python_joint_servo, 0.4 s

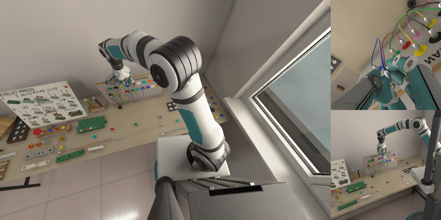R joints -41 31 83 -3 63 43, 532 395 279, 7 -1 -100, 100 -1 7, 24, tips 0 28 100, 15 -5 146, 10 12 146, -11 12 146, -16 -5 147. Torso joints 709. Base. Camera 7 184 837, 48 -4 -88, -8 -100 0
arm.servo_j([-0.717, 0.539, 1.448, -0.060, 1.101, 0.752])
arm.gripper.move(0.024)
arm.move_thumb(0.000, 0.028, 0.100)
arm.move_index(0.015, -0.005, 0.146)
arm.move_middle(0.010, 0.012, 0.146)
arm.move_ring(-0.011, 0.012, 0.146)
arm.move_little(-0.016, -0.005, 0.147)
torso.move(0.709)
base.move(0.000, 0.000, 0.000)

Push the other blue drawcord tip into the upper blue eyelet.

arm.servo_j([-0.722, 0.543, 1.389, -0.057, 1.116, 0.566])
arm.gripper.move(0.009)
arm.move_thumb(0.000, 0.028, 0.101)
arm.move_index(0.016, -0.005, 0.146)
arm.move_middle(-0.002, 0.010, 0.142)
arm.move_ring(0.001, 0.011, 0.141)
arm.move_little(-0.016, -0.004, 0.146)
